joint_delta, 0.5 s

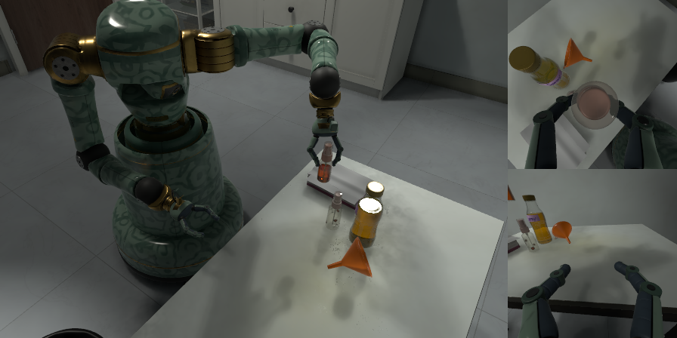R joints 21 7 -40 106 30 -20 66, 430 111 89, 64 76 -14, 76 -64 0, 46, tips 0 -29 97, 0 28 97. L joints 117 109 -96 125 81 -58 103, 392 382 207, 53 -5 -85, -9 -100 0, 23, tips 0 17 96, 0 -18 97. Torso joints 16. Camera 1008 124 730, -76 12 -64, 16 99 0

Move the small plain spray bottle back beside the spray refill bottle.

R500500500500500500500501i500501500 L473513483298608554291485t500486495i500521491
